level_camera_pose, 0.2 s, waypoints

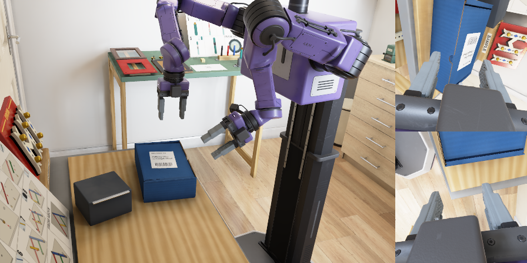R -59 510 1170, -3 100 -2, -96 -3 -29, 60. L 70 544 1022, -81 53 -25, -51 -85 -16, 60. Camera 677, 2 44 90, 100 -5 0
R485627542497600498404497471060 L517636506419553475449415484060

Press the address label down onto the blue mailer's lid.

R485627543497600499404496471060 L517636506419553475450415484060
